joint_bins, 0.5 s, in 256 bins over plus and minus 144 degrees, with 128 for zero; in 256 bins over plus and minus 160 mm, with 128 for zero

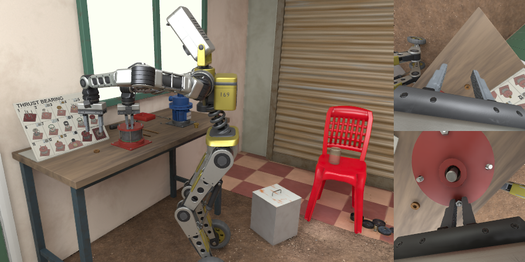R joints 75 0 -77 79 -107 99 148, 424 73 116, 0 0 -100, -95 -31 0, 12. L joints 115 51 -122 84 -73 81 -63, 498 331 180, 0 0 -100, 100 -1 0, 51. Torso joints 399. Base. Camera -91 1579 591, 10 -95 -31, -99 -11 0

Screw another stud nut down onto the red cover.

129 128 127 128 129 127 100 63 128 128 128 128 128 128 128 119 128 128 128 128
